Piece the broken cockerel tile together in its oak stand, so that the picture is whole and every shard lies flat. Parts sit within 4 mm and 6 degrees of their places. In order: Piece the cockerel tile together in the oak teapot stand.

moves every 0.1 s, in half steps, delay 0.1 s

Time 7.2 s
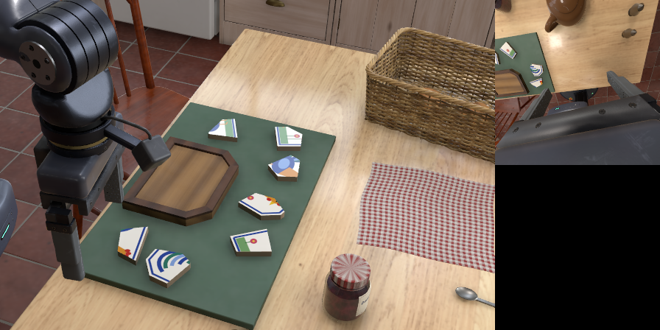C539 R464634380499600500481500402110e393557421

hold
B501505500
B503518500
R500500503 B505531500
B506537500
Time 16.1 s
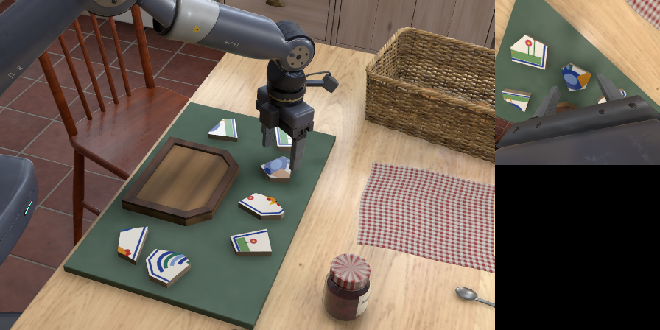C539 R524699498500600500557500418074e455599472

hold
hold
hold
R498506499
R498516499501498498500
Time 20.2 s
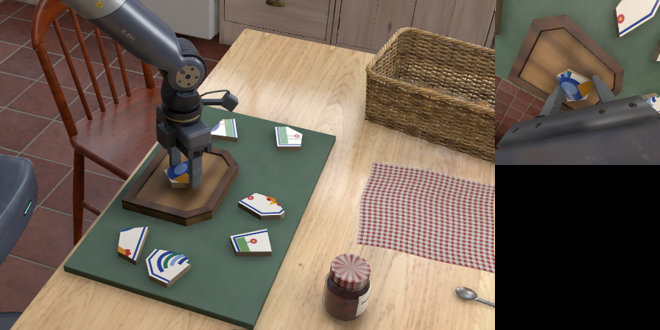C539 R479700485500600501558501418058e433574466

hold
hold
R500500500
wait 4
R498496499
hold
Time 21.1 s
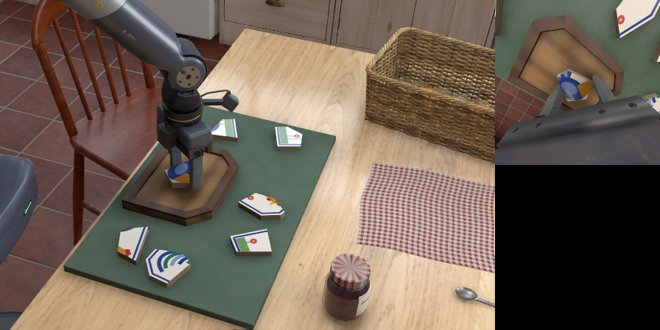C539 R480701485500600501558501418058e434574466

R498500499
R498504499
R498506499
R498508499
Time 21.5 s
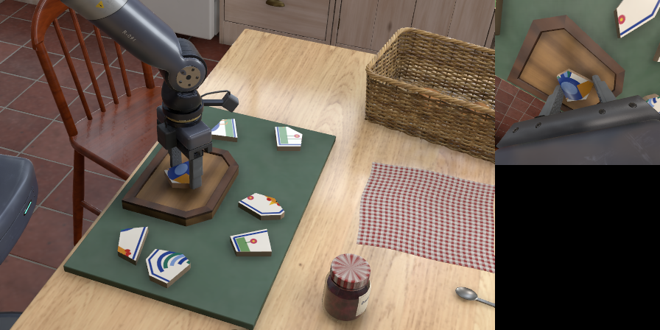C539 R480701485500600501558501418058e434574466

R498510499
R498508499
R498504499
hold
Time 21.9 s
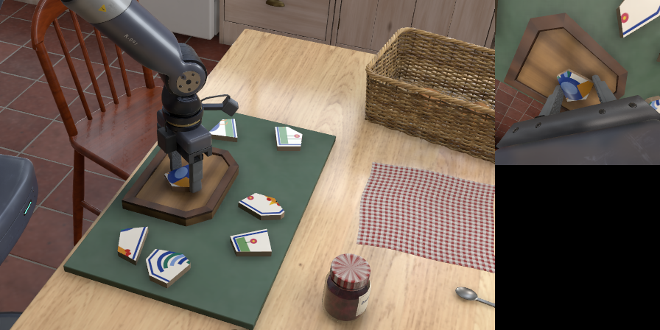C539 R480703485500600501558501418058e435575466

hold
R498500499500500500510
R500500497500500500506
hold
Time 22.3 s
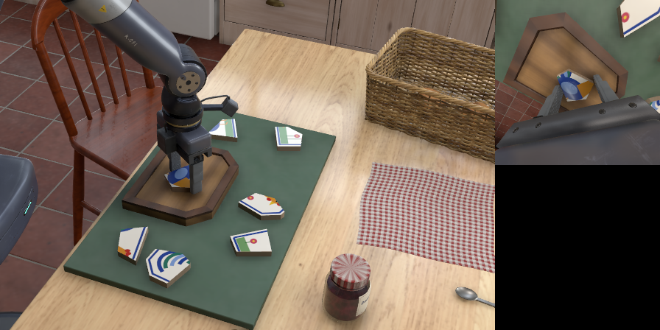C539 R480703485500600501558501418064e435575467

R498498499
hold
R498490499
R498482499500502500514
R501468506501504498500
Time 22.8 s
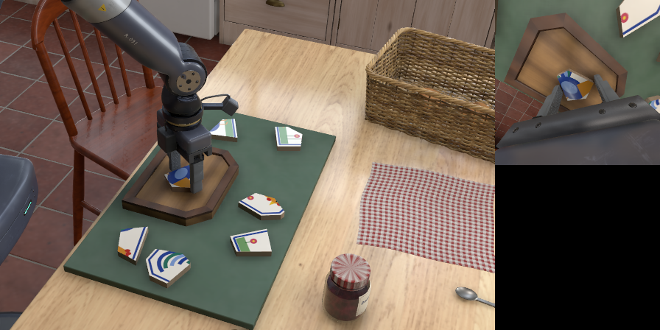C539 R480702485500600500557501418068e434574466

R507458518501510498500
R519466542500520500500
R528482566499532502500
R535496584499542502500
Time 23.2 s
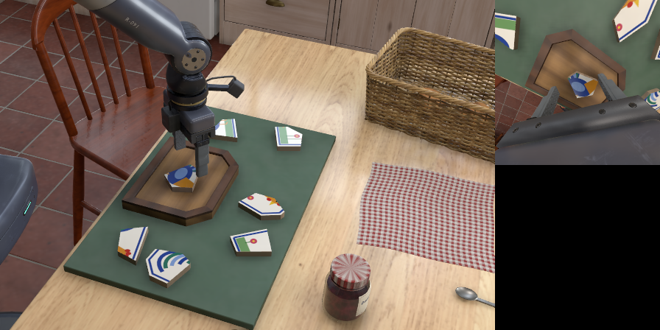C539 R484695494500600500544500410078e433574469

R540498593500546500500
R541500598501548498500
R541500596501548498500
R540500593500546500500
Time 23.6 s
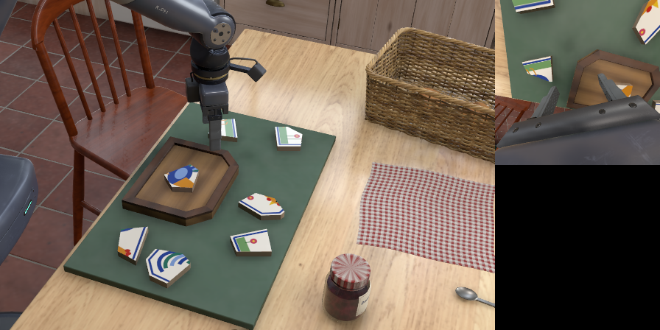C539 R493695515500600499510499401078e438583480

R538502586502542501500
R528508569503534500500
R518514546501524498500
R508514523501512498500
